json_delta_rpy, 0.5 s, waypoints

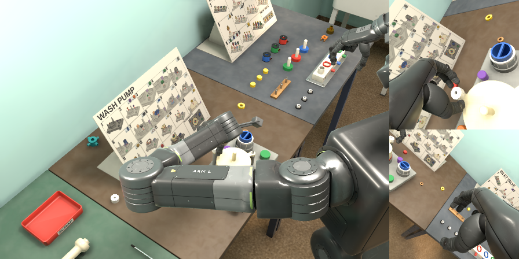R 420 -249 1143, 0 0 -100, 76 65 0, 62, tips 15 9 124, 24 85 126, 6 85 125, -10 40 66, -22 39 60. L 423 194 949, 0 -1 -100, -99 12 0, 33, tips 15 -23 125, 24 -71 125, 6 -71 125, -10 -40 66, -22 -39 59. Base. Camera -332 608 1927, 63 -28 -72, -41 -91 1

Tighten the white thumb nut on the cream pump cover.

{"right": {"position": {"x": 0.5, "y": -1.1, "z": -0.4}, "rotation": {"roll": 0.0, "pitch": 0.0, "yaw": 0.2}, "thumb": {"thumb_x": 0.1, "thumb_y": -0.3, "thumb_z": 0.0}, "index": {"index_x": 0.0, "index_y": 0.2, "index_z": 0.0}, "middle": {"middle_x": 0.0, "middle_y": 0.2, "middle_z": 0.0}, "ring": {"ring_x": -0.1, "ring_y": 0.3, "ring_z": -0.7}, "little": {"little_x": 0.1, "little_y": 0.1, "little_z": -0.2}}, "left": {"position": {"x": 0.2, "y": -1.1, "z": -0.1}, "rotation": {"roll": 0.2, "pitch": -0.3, "yaw": 24.7}, "grip": 0.25, "thumb": {"thumb_x": -0.1, "thumb_y": -1.7, "thumb_z": -0.6}, "index": {"index_x": 0.0, "index_y": 8.1, "index_z": 0.0}, "middle": {"middle_x": 0.0, "middle_y": 6.6, "middle_z": 0.0}, "ring": {"ring_x": 0.0, "ring_y": 0.1, "ring_z": 0.0}, "little": {"little_x": 0.2, "little_y": 0.0, "little_z": 0.1}}, "base": {"forward": -0.3, "left": 0.3, "turn_left": -0.1}}
